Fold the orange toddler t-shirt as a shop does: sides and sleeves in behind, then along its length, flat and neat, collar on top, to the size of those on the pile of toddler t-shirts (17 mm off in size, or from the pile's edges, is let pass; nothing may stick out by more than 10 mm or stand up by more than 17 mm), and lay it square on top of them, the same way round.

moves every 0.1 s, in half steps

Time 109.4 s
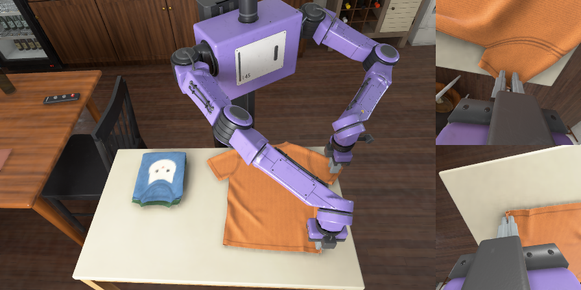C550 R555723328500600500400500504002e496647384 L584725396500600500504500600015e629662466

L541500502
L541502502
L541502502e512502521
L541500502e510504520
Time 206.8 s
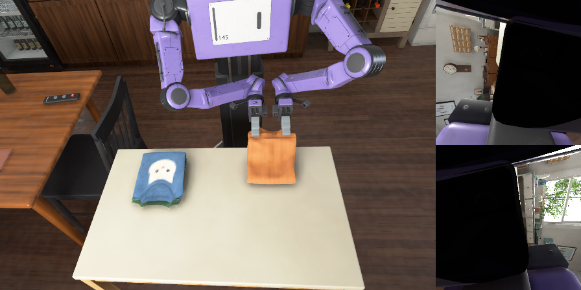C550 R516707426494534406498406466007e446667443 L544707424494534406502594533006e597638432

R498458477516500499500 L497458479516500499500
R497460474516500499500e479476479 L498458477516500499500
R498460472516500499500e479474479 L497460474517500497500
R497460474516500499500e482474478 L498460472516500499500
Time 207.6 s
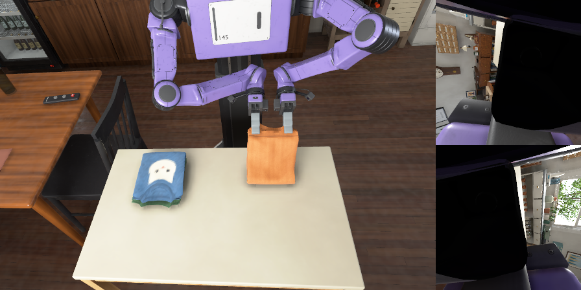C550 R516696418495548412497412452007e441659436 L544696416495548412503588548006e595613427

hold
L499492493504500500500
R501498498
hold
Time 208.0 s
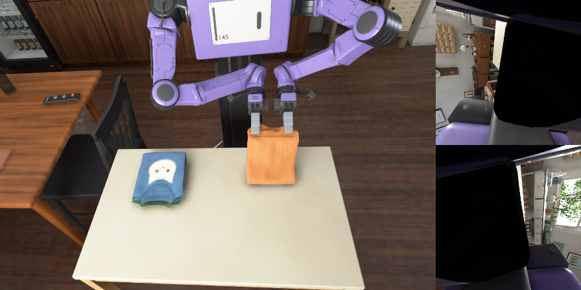C550 R515694417494549413497413451007e440658435 L544694415495550413503587550006e595608427

hold
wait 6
R500494496504500500500 L500494496503500499500
R499486488507500499500 L499488488507500499500
R499478479512500497500 L499478479512500499500
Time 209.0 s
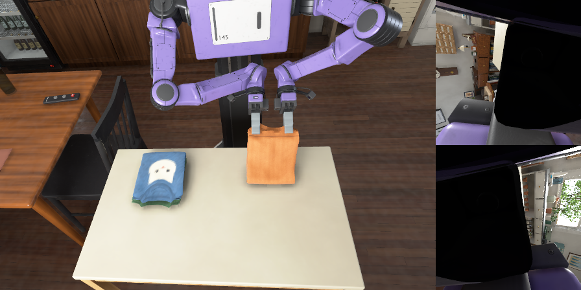C550 R516694416495551414497414449007e440657434 L544694414495551414503586551006e595606427

R498470472517500497500 L498472472516500499500
R497466465521500499500 L497468465521500499500
R495462460523500498500 L495464460525500499500
R496462458525500499500 L495460460525500499500
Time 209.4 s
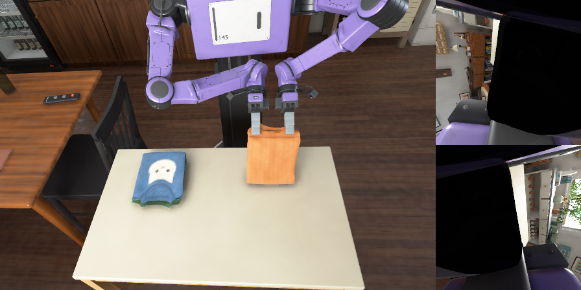C550 R515689411495558419496419442007e438652431 L543689409495558419504581558006e595593430

R496460458526500497500 L495458460528500498500
R496460458528500498500e480466486 L497460461528500498500
R498460459528500498500 L496460458528500498500
R497462456528500498500 L494462457527500500500
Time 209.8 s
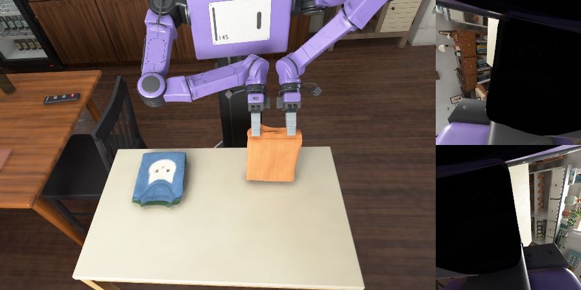C550 R515683405496569428496428431007e435646428 L543683403496569428505572569006e597579437

R496464454528500498500 L495464455530500499500
R497466452528500498500 L496466454530500499500
R497468452530500497500e490478493 L495468451531500500500
R495468451530500497500e495480493 L495468451531500500500
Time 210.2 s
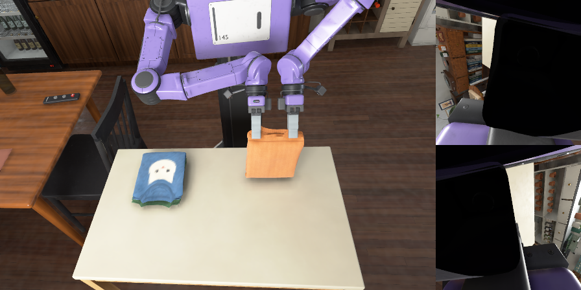C550 R514678398496579439495439421007e433641426 L542678396497579439505561579006e596570444

R495468451530500497500e496482494 L495466451531500500500
R495466455530500497500e502478492 L493464454530500499500
R497462461528500498500e507476490 L493460459530500499500
R498458468528500498500 L494458466527502500500
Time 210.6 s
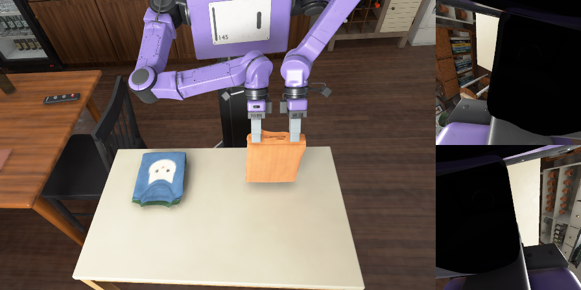C550 R513673391497588453494453412007e433638425 L542673389498588453505547588006e591564447

R499456475525500499500 L494456475524502501500
R500460482521500499500 L497460483520502501500
R501466489516500499500 L499466488518500500500
R499476493 L498478495
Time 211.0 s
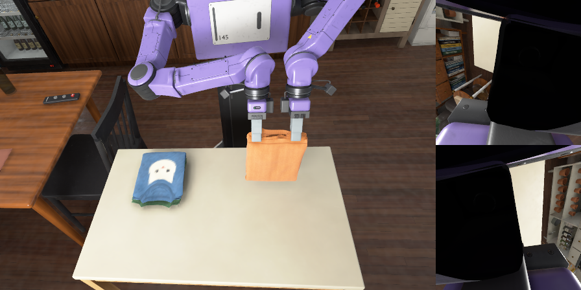C550 R513667387497593463494463407007e434633423 L541667385498593463506537593006e593564448

hold
R499494497503500499500 L498494499
L500498500
hold
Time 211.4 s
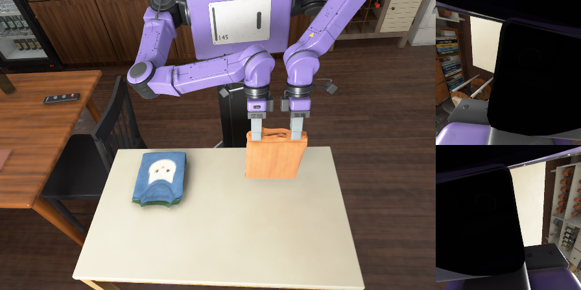C550 R513665387498594465494465406007e434632423 L541665385498594466506534594006e594564448

hold
hold
R499500502
hold
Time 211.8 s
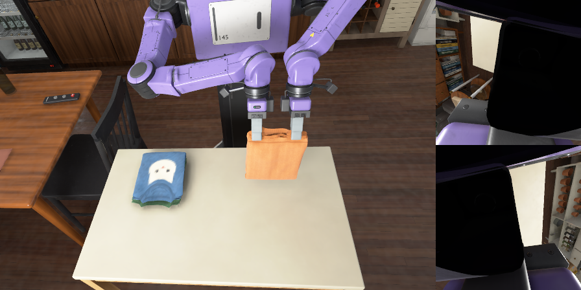C550 R513665387498594465494465406007e434632423 L541665385498594466506534594006e594564448

hold
hold
hold
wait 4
Re503508499 L500498500e500502504
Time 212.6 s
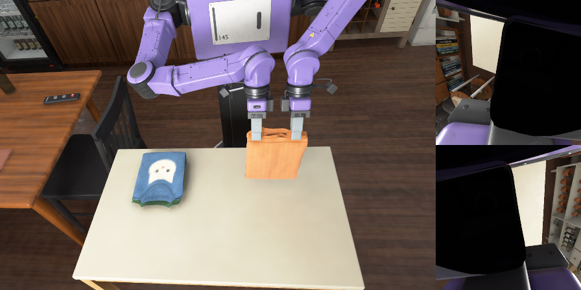C550 R513665387498594465494465406007e434632423 L541665385498594466505535594006e594564448

Re503510499 Le503508508
R500498500e504510497 Le505514512
Re503508495 Le509520513
Re503510495 Le510524516
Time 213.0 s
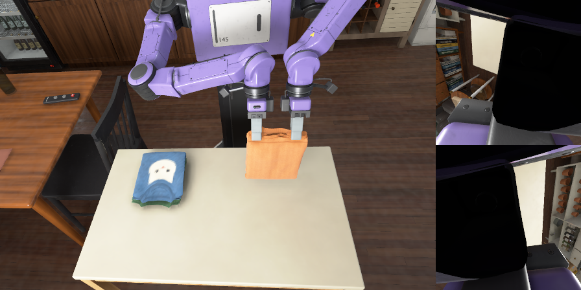C550 R513665387498594465494465406007e434634423 L541665385498594465505535594006e595566449

Re503510495 Le512528517
Re503512493 Le513532520
Re503514493 Le513536520
Re503514493 Le514540522
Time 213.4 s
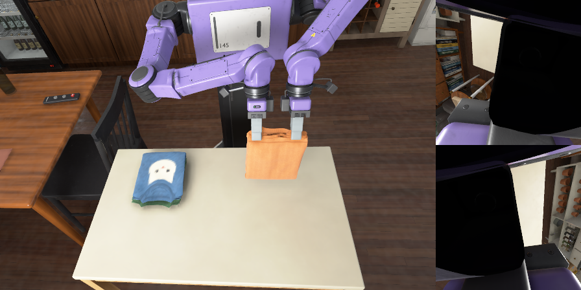C550 R513665387498594465494465406007e435635422 L541665385498594465505535594006e596571452

Re505514494 L500498500e513544524
Re505514494 Le513548524
Re504516495 Le513550524
Re504516495 Le511550523
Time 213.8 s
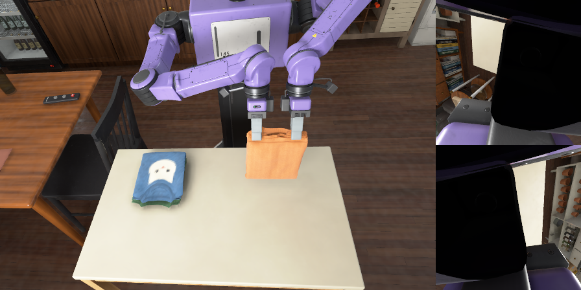C550 R513665387498594465494465406007e435638421 L541665385498594465505535594006e598578455

Re506514496 Le509550522
Re505514498 Le507550521
Re507514499 Le506550521
Re506516501 Le506550521
